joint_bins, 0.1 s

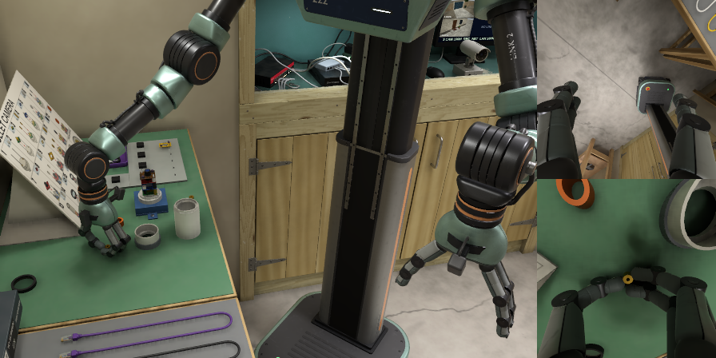R joints 34 12 30 13 -66 -112, 536 -351 838, -1 3 -100, -18 98 3, 4, tips 0 -11 128, 12 14 130, -12 6 129. L joints 18 28 97 29 -114 93, 489 383 1088, 0 0 -100, 0 -100 0, 126, tips 0 75 145, 12 -74 147, -12 -74 147. Torso joints 931. Base. Camera 1096 472 1627, -70 -48 -53, -58 82 3

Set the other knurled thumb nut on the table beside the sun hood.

127 128 130 128 127 128 32 128 126 129 128 130 129 128 132 129 128 128 128 128 128 128 255 128 128 128 128 128 128 128 128 128 128 128 128 128
